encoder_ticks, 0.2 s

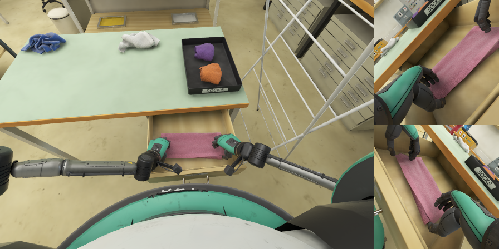R joints -6 54 -43 109 9 -28 34, 315 -183 706, 3 2 -100, 88 48 4, 46, tips 15 16 124, 21 77 125, 4 77 125, -13 78 122, -27 80 109. L joints 49 38 -110 103 -11 -55 98, 335 63 698, 7 -2 -100, -96 29 -7, 46, tips 15 -16 125, 21 -77 125, 4 -78 125, -13 -78 122, -28 -80 109. Torso joints 328. Base. Head -6 57. Camera 89 -7 1368, 50 -5 -87, -10 -99 0
1977,2660,1555,3291,2148,1725,2433,46,15,16,124,21,77,125,4,77,125,-13,78,122,-27,80,109,2603,2482,794,3222,1919,1420,3164,46,15,-16,125,21,-77,125,4,-78,125,-13,-78,122,-28,-80,109,328,0,0,2048,1982,2701

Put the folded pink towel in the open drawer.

1941,2642,1584,3269,2096,1780,2450,46,15,16,124,21,77,125,4,77,125,-12,77,122,-27,79,109,2602,2482,794,3223,1918,1420,3164,46,15,-17,125,21,-77,125,4,-77,125,-13,-77,122,-28,-80,109,328,0,0,2048,1982,2700
